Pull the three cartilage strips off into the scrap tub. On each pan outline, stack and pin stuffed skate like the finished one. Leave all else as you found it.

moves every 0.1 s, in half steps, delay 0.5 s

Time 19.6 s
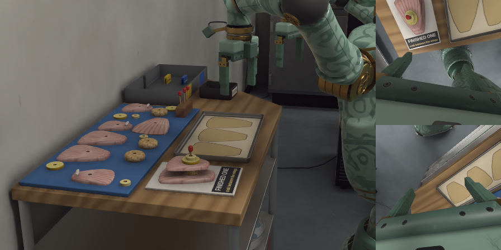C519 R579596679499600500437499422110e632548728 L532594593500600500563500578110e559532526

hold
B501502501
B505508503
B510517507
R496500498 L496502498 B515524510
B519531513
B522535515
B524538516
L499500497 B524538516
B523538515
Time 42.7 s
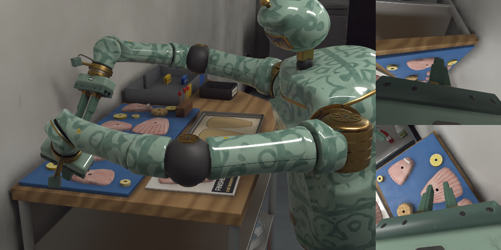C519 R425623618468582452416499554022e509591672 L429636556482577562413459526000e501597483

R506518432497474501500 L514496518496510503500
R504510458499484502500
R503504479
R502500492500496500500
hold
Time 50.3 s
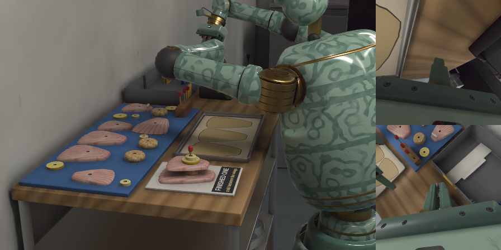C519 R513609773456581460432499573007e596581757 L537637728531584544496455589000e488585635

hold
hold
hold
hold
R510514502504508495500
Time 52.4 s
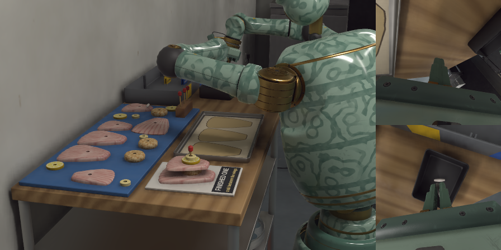C519 R531633781470595493475499597007e617587768 L539637730532584544497455589000e489585641

R501524498
hold
R502502501500500500515
hold
hold
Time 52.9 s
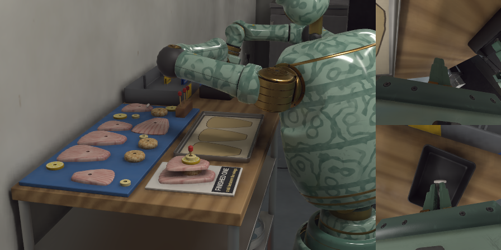C519 R531641780470595493475499597007e618591768 L539637730532584544497455589000e489585641

hold
hold
R501498498
hold
hold
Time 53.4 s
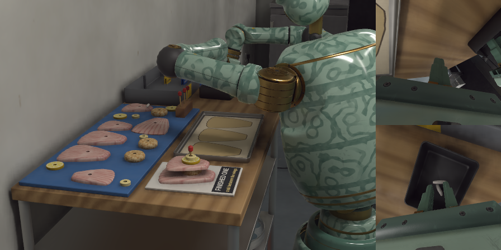C519 R531643780470595493475499597022e618592768 L539637730532584544497455589000e489585641

hold
L501480498
R501496498 L496460498500498500500
R501478498 L481440498499494497500
R501456498 L461434497499488493500
R495432496 L433444497501480489500
R487418490499502502522 L409462497500472487500
R468418474499506506500 L390478494501466485500
R450426456498512510500 L381484495502462481500
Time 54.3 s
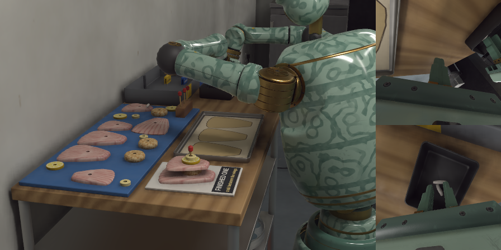C519 R531643780470595493475499597022e618592768 L538632730531584544496455589000e489583640

R428450437498518514500 L376486495504462482500
R408474423498522519500 L375486494504462482500
R399492415497522521500 L374484496506462483500
R395498413498524523500 L374484496507462481500
R397504414500524524500 L376486495508462484500
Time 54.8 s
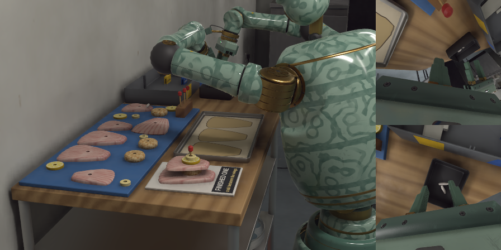C519 R526624777466594493478499598044e615584767 L516621729530581551470457585000e485580631

R396502416501524522500 L378486496509462486500
R396502416501524522500 L385488495510464487500
R396502416502524523500 L396496495510468487500
R402506418504522524500 L416520496509474491500e498516499
R411516427503520521500 L439548498507480494500
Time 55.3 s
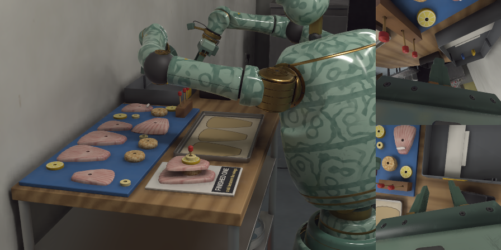C519 R501620756450587500498499600044e601584761 L482617728524573564436462567000e481585622

R431540445503516517500 L467568500505488498500
R450560461503512512500 L488578501
R474560479 L500564500
R493546492503502504500 L503542499
R500526500 L503520499
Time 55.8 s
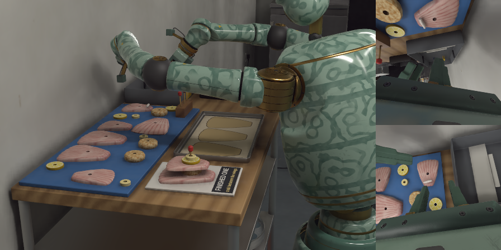C519 R474621735436575513519499598044e581587746 L455619726512565575416466543000e481589620

hold
R502500501500500500500
hold
hold
hold
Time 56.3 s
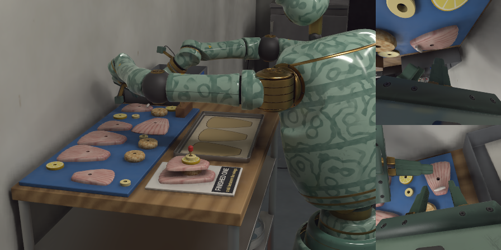C519 R464634728432570519526499597044e572595736 L452635726509564576415465540000e480598620

R491516500 L504514511500498500500
R484532501 L504532520
R485540499 L504540520
R490532502 L502532510498500499500
R498518499 L503518504
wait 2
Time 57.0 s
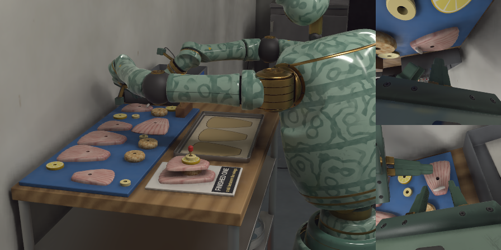C519 R464635728432570520526499597044e571597735 L452636727509564576415465539000e480599620

R501498498500500500494
hold
R500498500500500500494
hold
R503498499500500500494
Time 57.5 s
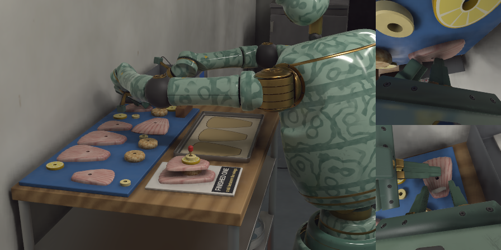C519 R461643729432570519526499597044e570601732 L453643730509565576414466539000e481603624

R503498499
hold
R500492500500500500494
R501484498
R504478497
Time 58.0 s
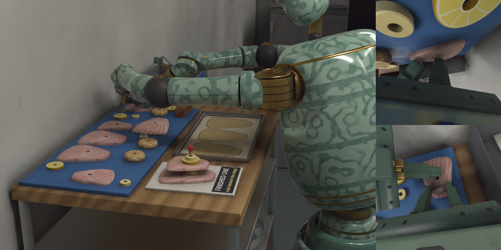C519 R461643729432570519526499597032e570601732 L453643730509565576414466539000e481603624

R505476498
R507474499
R510478498
R508486497
hold
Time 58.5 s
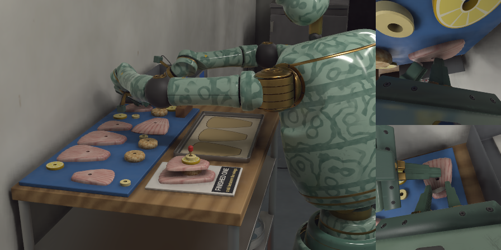C519 R461641728432571519526499597029e570600732 L453643730509565576414466539000e481603624

R500498500
hold
R501496498 L501496498
R501480498 L502482496
R503458499 L501466494
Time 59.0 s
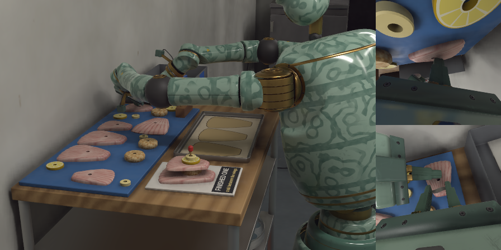C519 R463636728432570519526499597029e571597734 L453643730509565576414466539000e481603624

R504436500 L501464494
R507422503 L501472494
R528424511499502497500 L502486496
R552440520500504496500
R574470531500506496500
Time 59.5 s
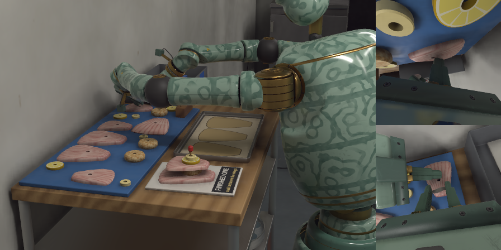C519 R463634728432570519526499597029e571596734 L453642730509565576414466539000e481602624

R589500537498508495500
R601520543497510492500 L501498498
R612526553497512492500
R611528564495512491500
R605530574496512489500
